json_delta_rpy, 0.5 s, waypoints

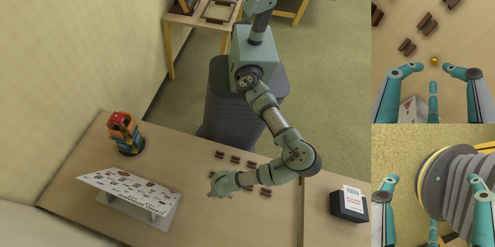R -79 -313 407, -12 48 -87, 42 82 39, 142, tips 0 -82 147, 71 41 147, -71 41 147. L 137 572 838, -4 -12 -99, -88 48 -2, 45, tips 0 30 147, 26 -15 147, -26 -15 147. Base. Camera 270 813 1820, 5 -53 -85, -100 -7 -1

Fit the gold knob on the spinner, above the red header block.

{"right": {"position": {"x": 0.8, "y": 0.5, "z": 0.0}, "rotation": {"roll": 0.1, "pitch": 0.0, "yaw": 0.0}, "middle": {"middle_x": 0.1, "middle_y": 0.0, "middle_z": 0.0}}, "left": {"position": {"x": -0.6, "y": -6.6, "z": -45.2}, "rotation": {"roll": 6.7, "pitch": -2.5, "yaw": -16.5}, "thumb": {"thumb_x": 0.0, "thumb_y": -0.2, "thumb_z": -0.1}, "index": {"index_x": 0.3, "index_y": 0.1, "index_z": 0.3}, "middle": {"middle_x": 0.0, "middle_y": -0.1, "middle_z": 0.2}}}
